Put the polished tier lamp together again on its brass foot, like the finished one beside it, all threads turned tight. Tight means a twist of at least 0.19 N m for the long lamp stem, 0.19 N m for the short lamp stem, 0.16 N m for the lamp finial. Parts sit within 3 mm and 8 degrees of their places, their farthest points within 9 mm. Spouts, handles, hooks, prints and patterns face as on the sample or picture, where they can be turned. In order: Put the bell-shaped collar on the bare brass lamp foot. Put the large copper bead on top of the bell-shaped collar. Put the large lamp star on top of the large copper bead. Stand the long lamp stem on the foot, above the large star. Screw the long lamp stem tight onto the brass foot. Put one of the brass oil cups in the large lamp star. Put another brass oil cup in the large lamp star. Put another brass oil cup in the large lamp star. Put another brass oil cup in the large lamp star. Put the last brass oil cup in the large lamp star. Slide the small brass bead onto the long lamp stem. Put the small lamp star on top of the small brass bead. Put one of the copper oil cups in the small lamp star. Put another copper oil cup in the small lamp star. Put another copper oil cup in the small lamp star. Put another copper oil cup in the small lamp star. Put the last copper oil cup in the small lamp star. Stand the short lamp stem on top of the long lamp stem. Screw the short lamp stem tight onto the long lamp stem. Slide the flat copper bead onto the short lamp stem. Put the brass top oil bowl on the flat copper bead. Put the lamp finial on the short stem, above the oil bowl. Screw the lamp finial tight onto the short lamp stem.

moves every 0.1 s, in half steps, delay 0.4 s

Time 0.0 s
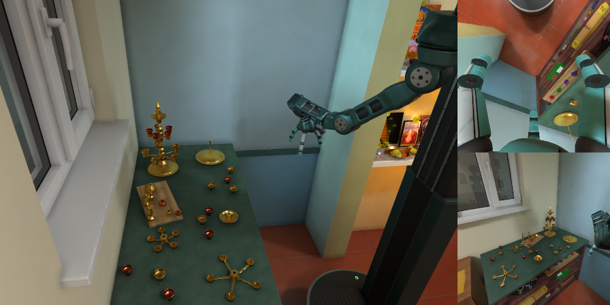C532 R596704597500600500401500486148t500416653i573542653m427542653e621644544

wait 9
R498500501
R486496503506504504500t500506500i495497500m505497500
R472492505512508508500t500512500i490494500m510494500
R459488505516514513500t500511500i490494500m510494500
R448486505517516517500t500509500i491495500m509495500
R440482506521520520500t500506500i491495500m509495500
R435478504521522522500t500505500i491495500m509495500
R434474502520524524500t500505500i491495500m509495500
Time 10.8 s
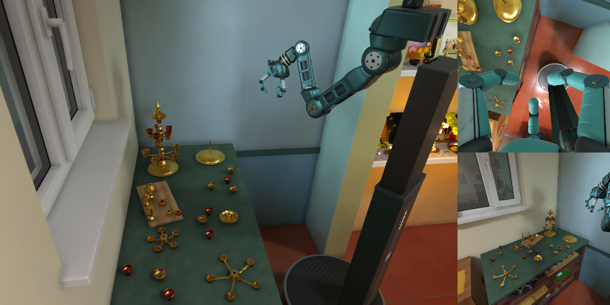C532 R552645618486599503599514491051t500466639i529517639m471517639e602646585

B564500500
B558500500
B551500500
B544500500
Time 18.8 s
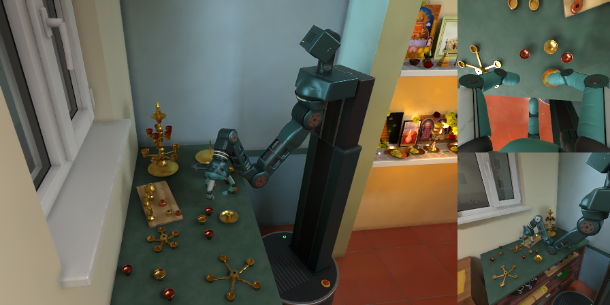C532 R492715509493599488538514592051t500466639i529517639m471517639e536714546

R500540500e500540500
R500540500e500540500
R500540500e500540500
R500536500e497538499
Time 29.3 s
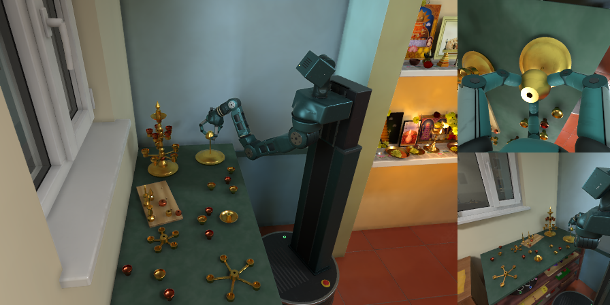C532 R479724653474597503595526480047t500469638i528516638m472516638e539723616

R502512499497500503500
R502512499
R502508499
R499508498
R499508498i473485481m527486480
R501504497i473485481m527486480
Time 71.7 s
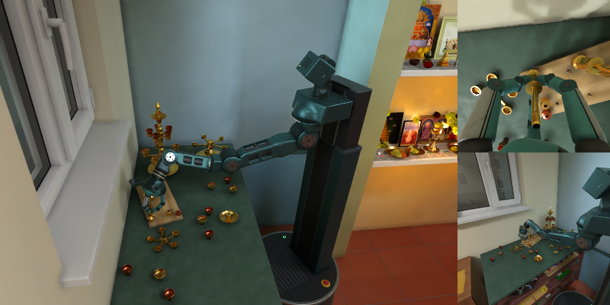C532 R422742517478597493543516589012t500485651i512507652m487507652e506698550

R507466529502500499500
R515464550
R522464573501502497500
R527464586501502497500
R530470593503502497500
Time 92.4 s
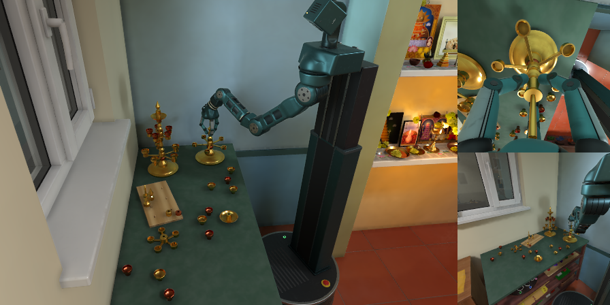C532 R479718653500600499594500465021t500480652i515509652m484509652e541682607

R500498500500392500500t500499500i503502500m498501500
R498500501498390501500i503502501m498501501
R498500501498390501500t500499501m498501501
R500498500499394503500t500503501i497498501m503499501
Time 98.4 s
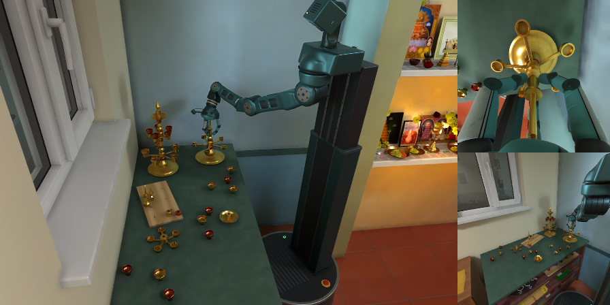C532 R479718654501600500561500579022t500479653i516509653m484509653e534662621

R500500500500608500500t500503499i497498499m503498499
R500500500500606500500t500499500i501500500m499500500
R500500500502572499500t500498500i501501500m499501500
R500500500502524499500t500498500i502501500m499501500
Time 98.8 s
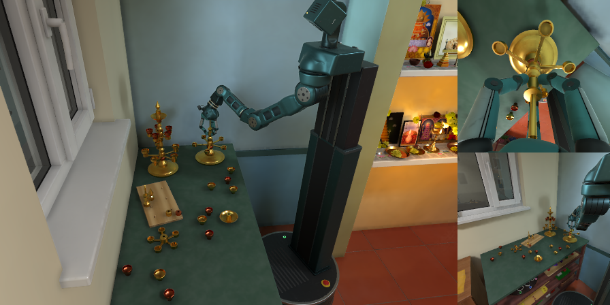C532 R479718653501600499599500515019t500481652i515509651m485509651e540677613

R501502502500468500500t500497500i502501500m498501500
R501502502500422500500i502501500m498501500
R500500500500396500500i502501500
R499498498500390500500i502501500
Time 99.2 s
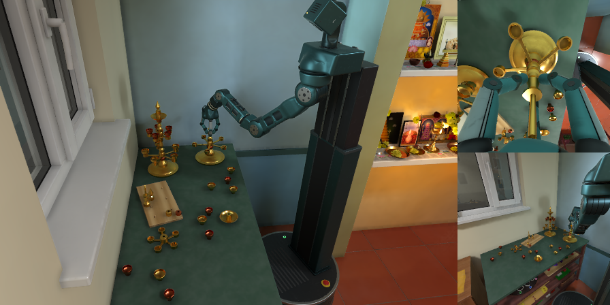C532 R479718653500600500590500456022t500479652i516509652m484510652e541684605

R500500500498392501500i502501500m498501500
R498500501498392501500t500502500i500500501m500500501
R498498501498398501500t500505500i497498501m503498501
R500498500501404502500
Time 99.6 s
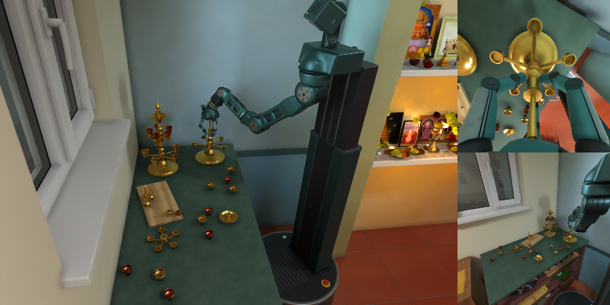C532 R479718653500600500599499511027t500477652i518510652m482511652e541681610

R500498500501426502500t500505500i495497500m505497500
R500500500500464500500t500502499i498499499m502499499
R502500499499510498500t500505498i494497497m506497497
R502500499500558500500t500508496i490494494m510494494
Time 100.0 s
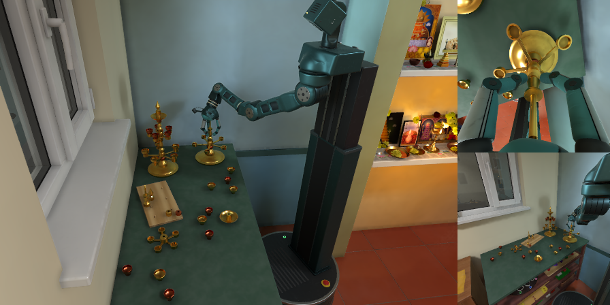C532 R479718653501600500565500576025t500480652i518510653m482510653e536668618

R500500500500590500500i489494494m511494494
R502500499500602500500t500508496
R502500499500606500500i491495495
R502500499500608500500
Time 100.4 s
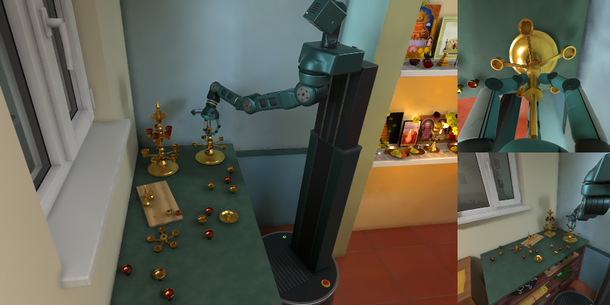C532 R479718653501600500553500585021t500481653i516509653m484509653e533660621

R502500499500610500500t500505498i494496497m506496497
R502500499502610499500t500501500i499499500m502499500
R500498500502596499500t500499500i501500500m499500500
R500500500500554500500t500499500i501501500m499501500
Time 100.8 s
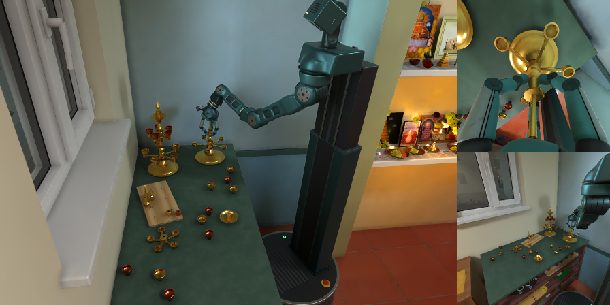C532 R479718653500600499596500527019t500481652i515509652m485509652e540676614

R501500502500502500500t500498500i502501500m498501500
R501502502500446500500t500497500i502501500
R500500500500408500500i503502500m498501500
R500500500500394500500
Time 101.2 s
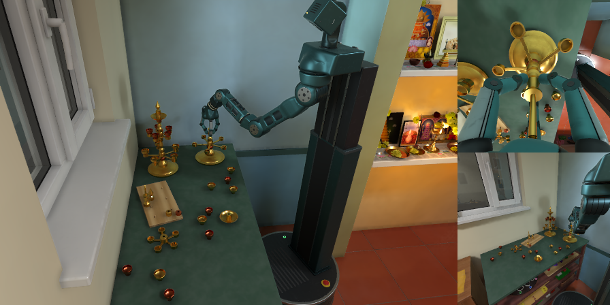C532 R479718653500600500590500457022t500480652i516509652m484509653e541683606

R500500500500392500500m498501500
R499500498500390500500i501501500m498501500
R500498500498392501500t500504500i497498500m504498500
R498498501498400501500t500505500
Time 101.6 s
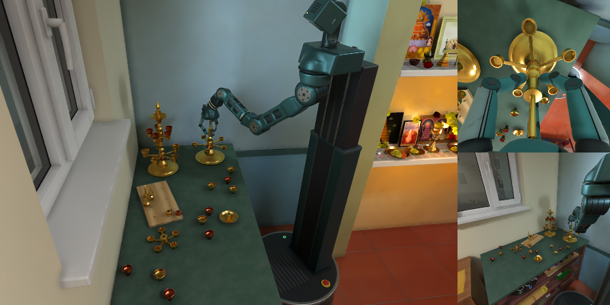C532 R479718653500600500600500499027t500477652i519511652m482511653e542682608

R498498501498410501500t500505500i496498500m505497500
R499498498500442500500t500500499i496498500m504498500
R502500499500482500500t500501499i498499500m502499499
R502500499500530500500t500504498i496498498m506497497
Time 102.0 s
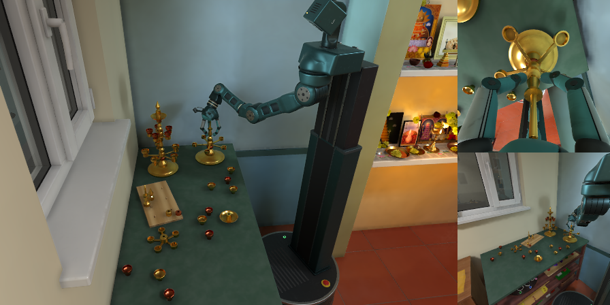C532 R479719653501600500572500569026t500478652i519511652m482511653e537671617

R500500500500572500500t500508498i493496496m509495495
R500502500500598500500t500507498
R502500499500606500500i493496496
R502500499500608500500t500507497i492495496m510494495
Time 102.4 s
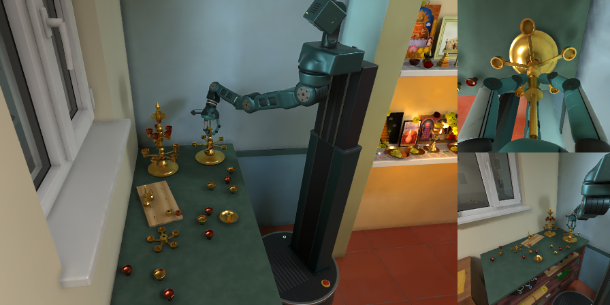C532 R479718653501600500548500588022t500480652i517510653m484509653e532659622

R501502502500608500500t500508497i491495496
R503500501502608499500t500504499i496498498m505497498
R503500501502608499500t500499500i501500500m499500500
R501502502502580499500t500499500i501501500
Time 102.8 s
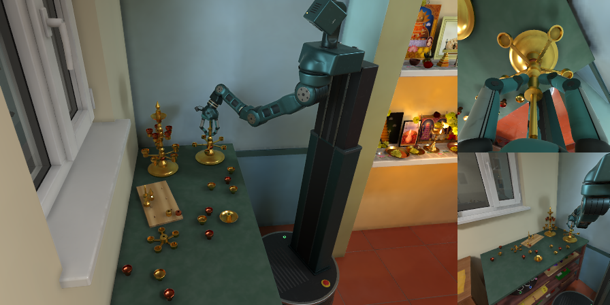C532 R479718653501600499593500537020t500481652i516509652m485509652e539674615

Rt500498500i502501500m499501500
R501502502500506500500t500498500i502501500m498501500
Rt500497500i503502500m497501500
R500500500500498500500m497502499
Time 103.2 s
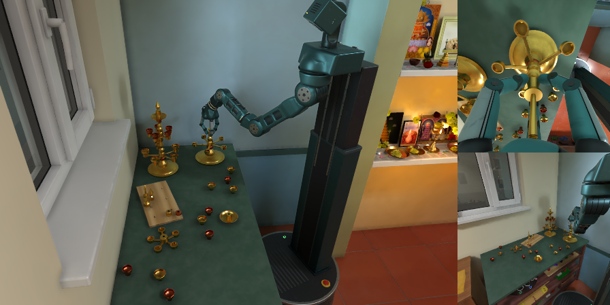C532 R479718653500600500593500463021t500481653i516509652m484509653e542683607

R499500498
hold
Rt500499500i501501500
R501500497500490500500
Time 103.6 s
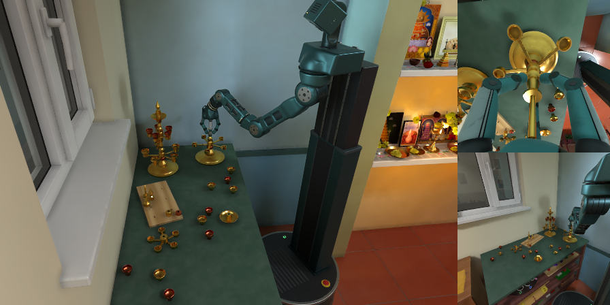C532 R479718654500600500590500456027t500478653i519511652m481511653e541684605

R501500497500452500500
R500500500500414500500
R499498503500394500500
R501498502500390500500
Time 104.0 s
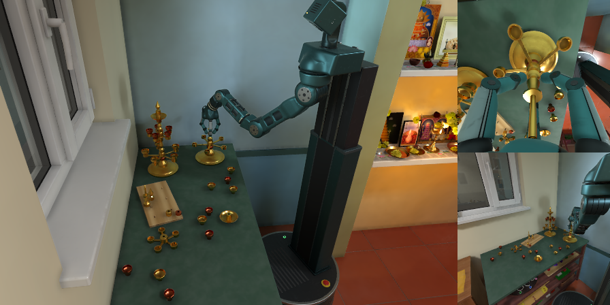C532 R479718653500600500590500457030t500477653i520512652m479512652e541684605

R501498502498392501500
R500500500498394501500t500504500i498499501m502499501
R498500501500400500500t500505500i496498501m504498501
R498500501501408502500t500505500i496498500m504498500
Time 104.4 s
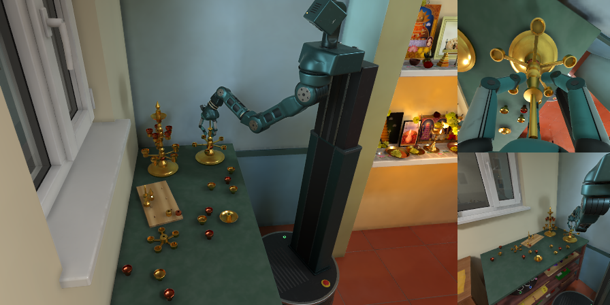C532 R479719653501600500599499517031t500476653i521512652m479512652e541680610

R500498500498436501500t500501500i495497500m505497500
R502498499498476501500t500502499i498499499m502499499
R502500499500526500500t500505498i494497497m506497497
R502500499502570499500t500507497i492496496m507496496
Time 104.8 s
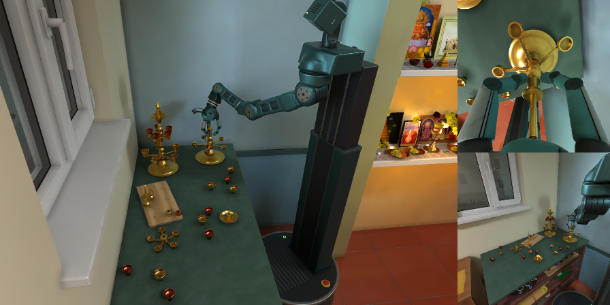C532 R479719653501600500561499579026t500479653i519511653m481511653e536667619

R502500499502596499500t500507497
R500500500500604500500t500508497i492495496m508495496
R503500501500608500500t500509497i491495496m509495496
R503500501500610500500t500509496i490494495m510494495
